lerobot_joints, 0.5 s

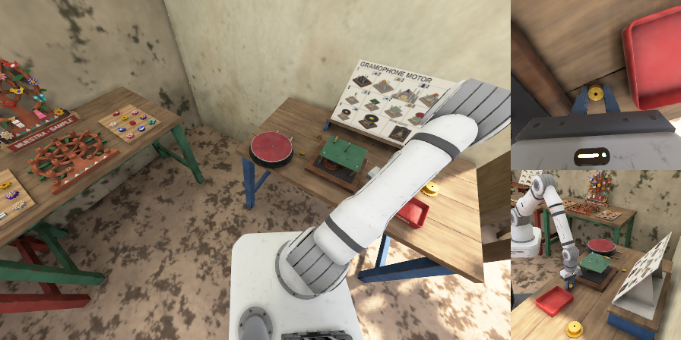R joints 53 45 106 0 29 4, 374 -415 15, 0 1 -100, -84 -54 0, 27. Torso joints 539. Base. Camera -4 147 741, 58 -2 -81, -4 -100 0
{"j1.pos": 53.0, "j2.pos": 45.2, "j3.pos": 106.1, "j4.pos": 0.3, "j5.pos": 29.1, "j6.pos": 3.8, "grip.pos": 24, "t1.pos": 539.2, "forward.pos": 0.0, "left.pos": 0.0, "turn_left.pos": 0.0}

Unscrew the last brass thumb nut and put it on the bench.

{"j1.pos": 53.0, "j2.pos": 45.0, "j3.pos": 106.1, "j4.pos": 0.3, "j5.pos": 29.2, "j6.pos": 3.8, "grip.pos": 35, "t1.pos": 539.1, "forward.pos": 0.3, "left.pos": 0.0, "turn_left.pos": 0.0}
